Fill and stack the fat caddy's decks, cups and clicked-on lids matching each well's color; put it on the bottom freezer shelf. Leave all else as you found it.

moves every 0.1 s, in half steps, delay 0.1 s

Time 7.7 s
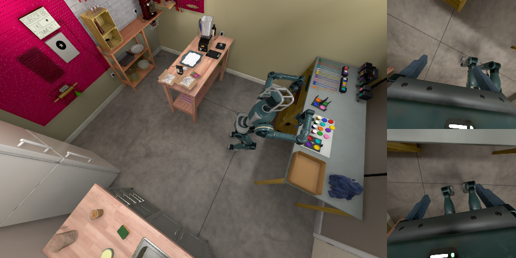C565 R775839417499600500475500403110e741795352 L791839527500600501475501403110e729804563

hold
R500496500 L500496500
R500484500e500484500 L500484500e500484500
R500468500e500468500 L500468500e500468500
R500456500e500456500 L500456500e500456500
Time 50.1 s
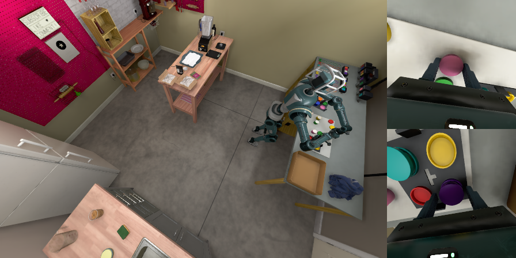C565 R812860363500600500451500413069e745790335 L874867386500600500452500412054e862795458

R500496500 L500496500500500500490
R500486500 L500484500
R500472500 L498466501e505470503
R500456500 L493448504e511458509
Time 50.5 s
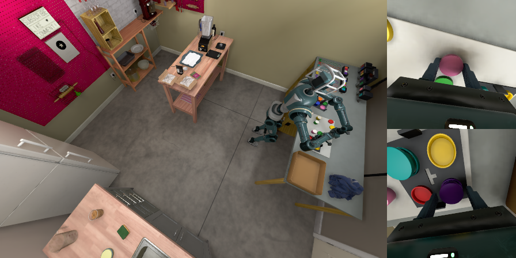C565 R812859363500600500451500413069e745790335 L874865386500600500452500412054e862794458

R500448500 L482438507
R499456498 L454452517
R499468498 L428472526
R500484500 L416488534502502499500
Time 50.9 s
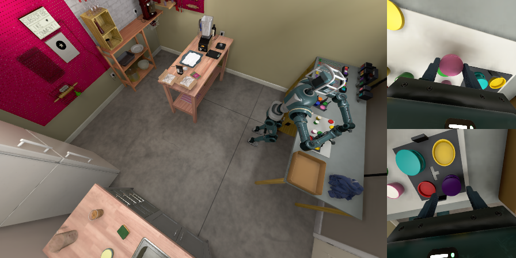C565 R812849362500600500451500413069e743788335 L867854389500600500452500412054e866785462

L413492534e509472514
L416494531
L425496529
L444496521
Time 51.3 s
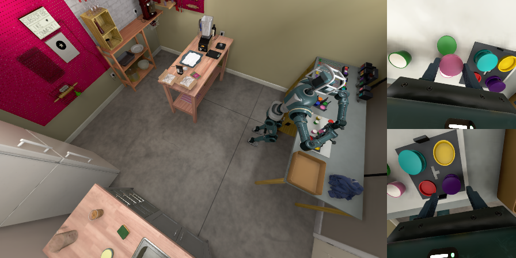C565 R812848362500600500451500413069e743787335 L849853395501600500451500413054e868779465

L465498514
L482498507
L494500502
hold
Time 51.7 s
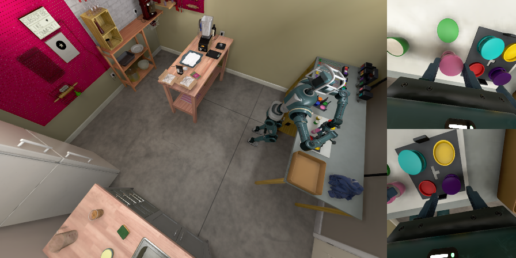C565 R812848363500600500451500413069e743787335 L843852398500600500451500413054e868778466

hold
L498512507
L496524514
L499528511
L501526504
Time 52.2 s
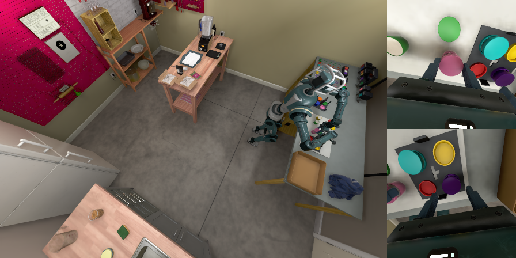C565 R812848363500600500451500413069e743787335 L842855399500600500451500413054e869779466

L500526500
L500524500e497504497
L500522500e497504497
L500522500
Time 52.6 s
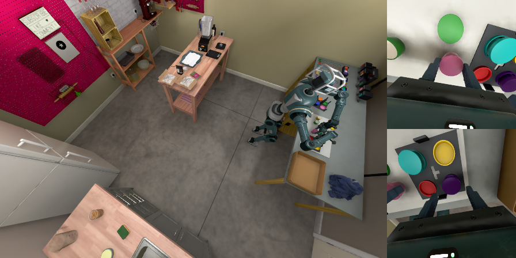C565 R812848363500600500451500413069e743787335 L842860400500600500451500413054e869782466

L499526498
L500534500
L500536500
L498532501
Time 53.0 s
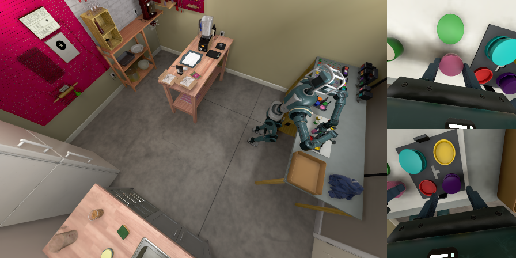C565 R812847363500600500451500413069e743787335 L842861400500600500451500413054e869782466

L500518500
L500500500
L500482500
L500460503
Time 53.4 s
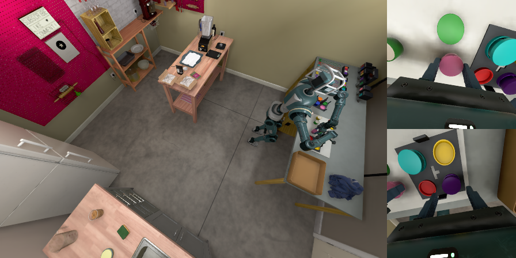C565 R812848363500600500451500413069e743787335 L842861400500600500451500413054e869782466

L503438510500502500500
L514432522500504500500e512454527
L533452548500506500500
L546480574500508500500
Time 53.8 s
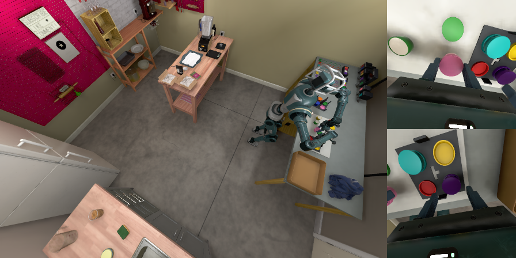C565 R812848362500600500451500413069e743787335 L843850402500600500450500414054e870776469

L553496588500508500500
L556500591500508500500
L556500591502506499500e530490595
L557500590502506499500e523490596
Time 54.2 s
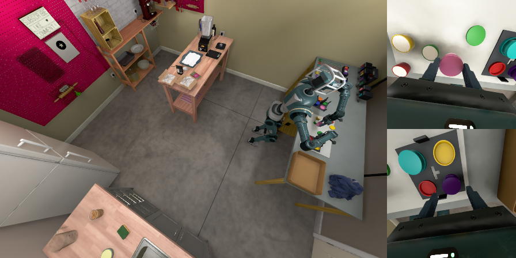C565 R812848363500600500451500413069e743787335 L854848419500600499445499417054e879773488

L556500589500506500500e517494598
L556500591501508502500e511498600
L555500590503508500500
L555500590502506499500
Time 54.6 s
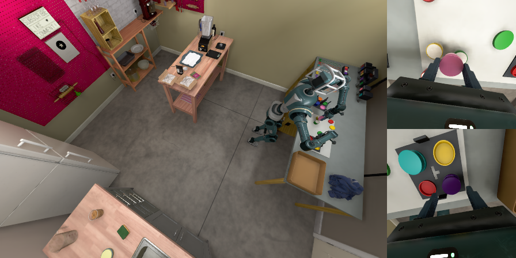C565 R812848363500600500451500413069e743787335 L866848439500600499441499419054e883772509

L556500589500506500500
L557500590500506500500
L557500590502506499500e478506595
L555500590502508499500e472506588
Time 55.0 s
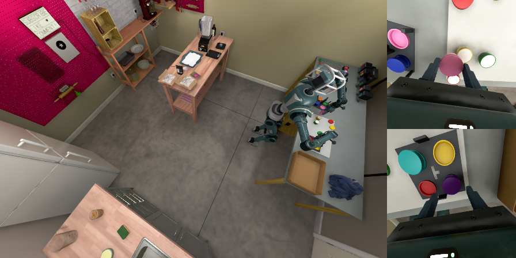C565 R812848363500600500451500413069e743787335 L878848458500600500437499422054e882774531

L556498589500508500500e469510584
L559500586500508500500e468514574
L564506577500506500500e472516557
L566508562502504499500e481516537
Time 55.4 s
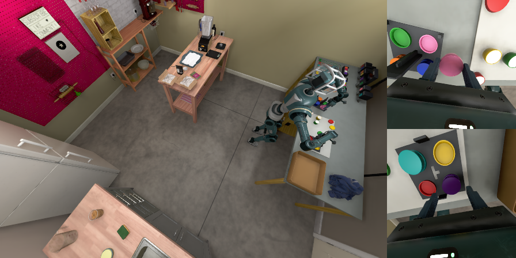C565 R812848363500600500451500413069e743787335 L890848477500600500433500426054e875776549

L556508542502504499500e490508519
L541506523
L522502510
hold
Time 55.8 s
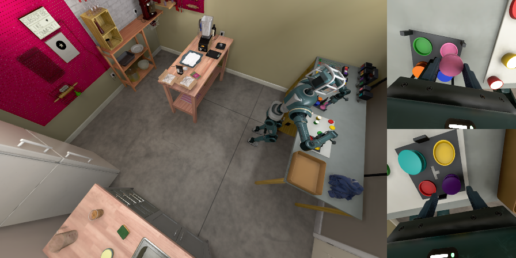C565 R812848363500600500451500413069e743787335 L901850487500600500431500428054e872778554

hold
hold
L503520497
L506540498
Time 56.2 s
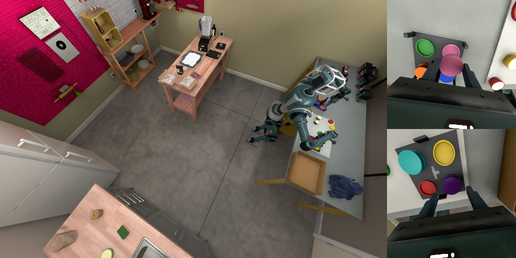C565 R812848363500600500451500413069e743787335 L902850487500600500431500428054e872778554

L507552499
L504550499
L502540499
L500530500499500498515
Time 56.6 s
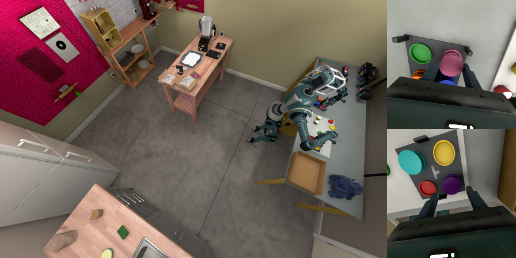C565 R812848363500600500451500413069e743787335 L903860487500600501430500428054e874782552

L500516500
hold
hold
L499496498
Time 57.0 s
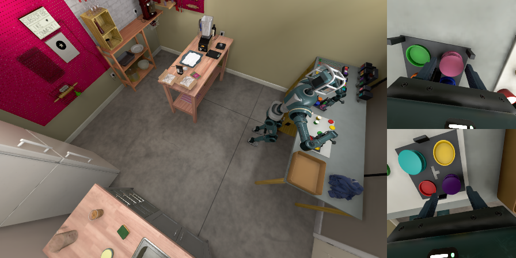C565 R812848363500600500451500413069e743787335 L903863487501600500430501428069e874783552

L500480500
L497462497
L487454475500496500500e504478489
L473458449501494502500e514472470
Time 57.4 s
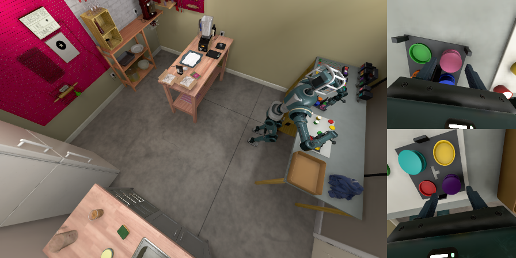C565 R812848363500600500451500413069e743787335 L903858486501600500431500428069e874782552

L463472424501492502500
L455490410500492500500
L450500403500492500500
L452500402500492500500e527492414
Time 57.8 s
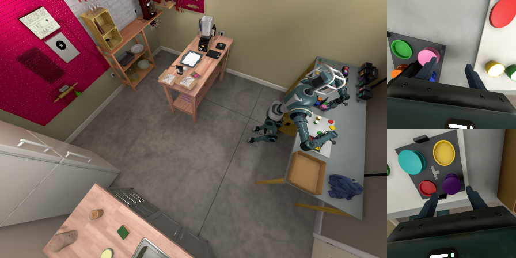C565 R812848363500600500451500413069e743787335 L895853470501600500435501424069e878778542

L452502402498492501500e522490408
L452500402498494501500e517492405
L450500403500494500500e511496404
L449500402500492500500e506502401
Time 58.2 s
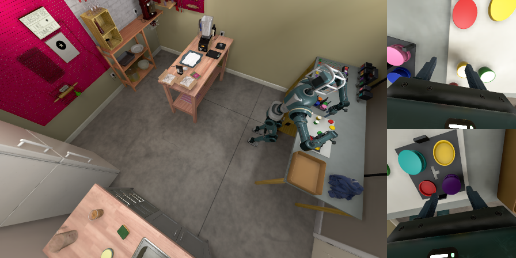C565 R812848363500600500451500413069e743787335 L884853449500600500439500421069e883776523

L450500403500492500500e499502402
L452500402498492501500e491502403
L452500402498494501500e484504401
L452500402500494500500e479508403
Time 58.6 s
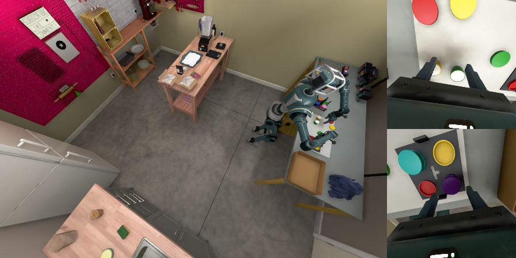C565 R812848363500600500451500413069e743787335 L874853428500600500444500417069e883776501

L450500403500492500500e471508404
L450502403500490500500e464512405
L453508406498492501500e460516408
L459516417498494501500
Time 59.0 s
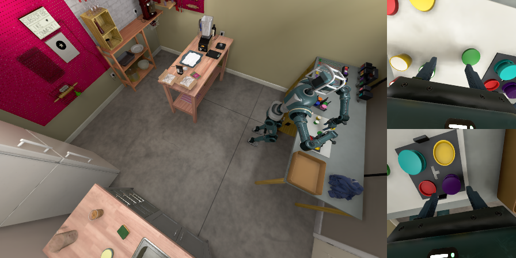C565 R812848363500600500451500413069e743787335 L864854407500600501449501414069e877778480

L470516436
L480514457499498498500
L490508479
hold
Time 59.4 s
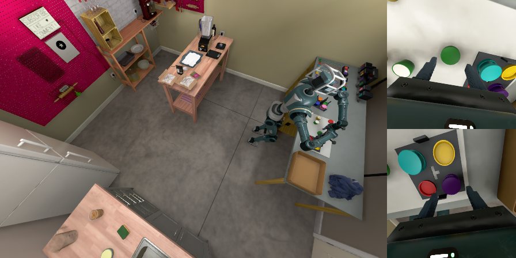C565 R812848363500600500451500413069e743787335 L858857395500600500451500413069e870782467

hold
hold
L508510504
L516520507
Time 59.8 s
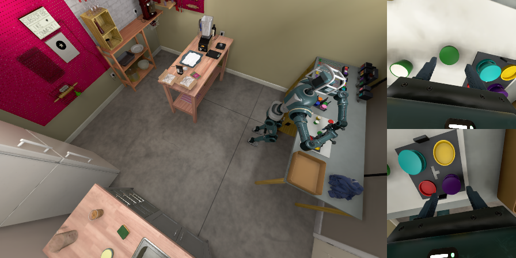C565 R812848363500600500451500413069e743787335 L858857395500600500451500413069e869783466

L514532507
L505536503
L500538500
L500530500
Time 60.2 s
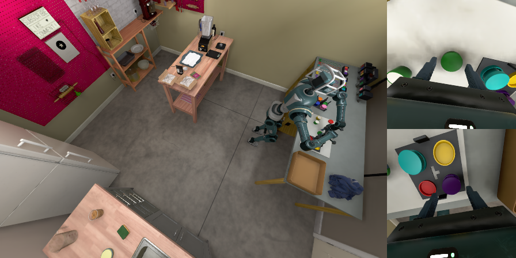C565 R812848363500600500451500413069e743787335 L860864396500600500451500413069e870786467

L500518500
hold
hold
L499500498500500500460
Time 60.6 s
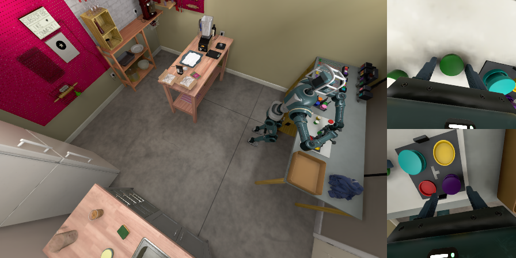C565 R812848363500600500451500413069e743787335 L860867396500600500451500413069e870789466

L500500500500500500460
L500500500500500500460
L500500500500500500460
L500498500500500500490
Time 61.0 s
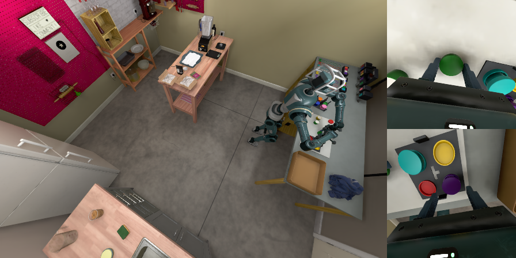C565 R812848363500600500451500413069e743787335 L860867396500600500451500413054e869789466

L500484500500500500490
L500466503500500500490e503476503
L499446508e506460510
L501438520
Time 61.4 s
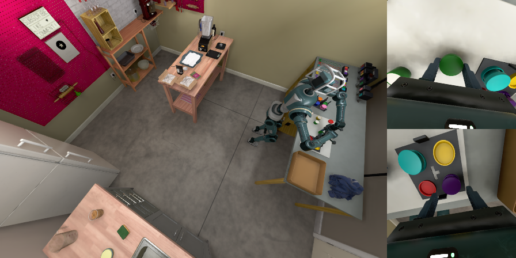C565 R812848363500600500451500413069e743787335 L860862396500600500451500413054e870787467

L503452547
L505476577
L506488591
L505492593e532476578
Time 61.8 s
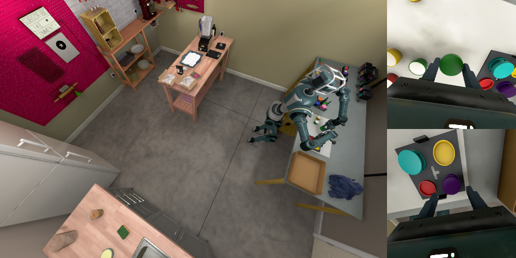C565 R812848363500600500451500413069e743787335 L860854408500600500451500413054e875779476

L504494588e525476576
L503496581
L503498560
L504498539
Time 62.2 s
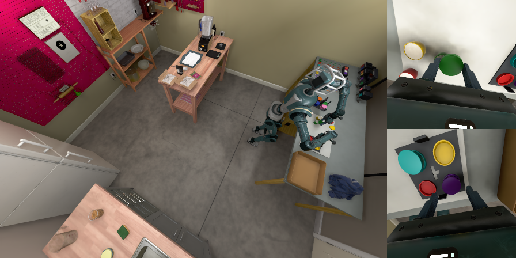C565 R812848363500600500451500413069e743787335 L861852426500600500451500413054e881774493

L501498520
L501500507
hold
hold
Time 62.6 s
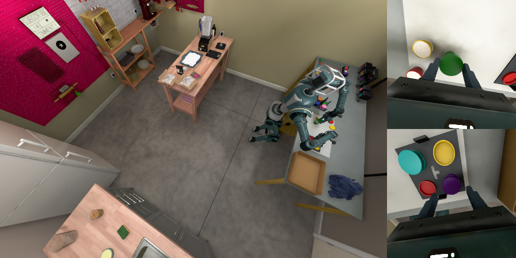C565 R812848363500600500451500413069e743787335 L861852429500600500451500413054e882774498

R499500498 L499500498
R495500497 L498500494 B500501502
R491500492500502500500 L495500488500502500500 B499502505
R487500488500504500500 L493500482500504500500 B499504508
R480500483500504500500 L489500475500504500500 B499506511
